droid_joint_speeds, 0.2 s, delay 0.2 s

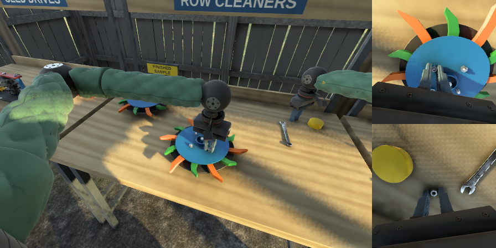R joints 97 37 -109 77 -81 77 -7, 938 -269 12, 0 0 -100, -71 70 0, 21. L joints 88 42 -89 130 88 -91 -102, 565 79 69, 0 0 -100, 18 98 0, 12. Torso joints 593. Base. Camera 146 26 513, 74 25 -63, 31 -95 0

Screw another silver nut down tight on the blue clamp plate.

[0.05, 0.01, 0.01, 0.01, 0.02, 0.05, 0.00, 0.81, 0.09, 0.00, 0.00, 0.00, 0.09, 0.00, -1.64, 1.00, -0.047, 0.000, 0.000, 0.00]
